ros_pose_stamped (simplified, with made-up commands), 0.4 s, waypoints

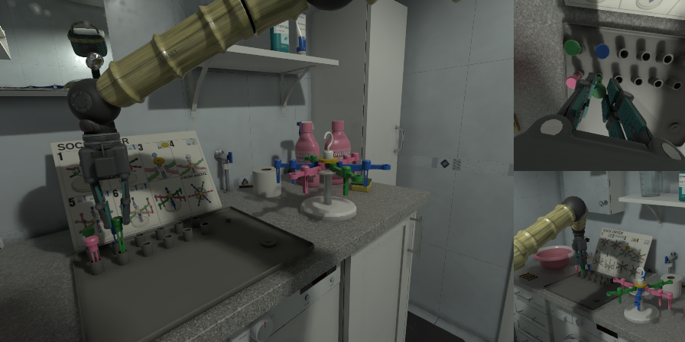R 902 103 117, 2 0 -100, -27 -96 0, 21. Base. Camera 326 224 307, 71 -66 -22, -69 -72 -5
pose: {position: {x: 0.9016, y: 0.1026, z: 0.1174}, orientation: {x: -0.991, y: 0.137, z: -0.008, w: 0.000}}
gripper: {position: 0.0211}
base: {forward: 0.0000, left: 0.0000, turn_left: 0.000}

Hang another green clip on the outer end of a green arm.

pose: {position: {x: 0.8695, y: 0.0536, z: 0.1701}, orientation: {x: -0.995, y: 0.100, z: -0.005, w: 0.001}}
gripper: {position: 0.0004}
base: {forward: 0.0001, left: 0.0001, turn_left: 0.000}
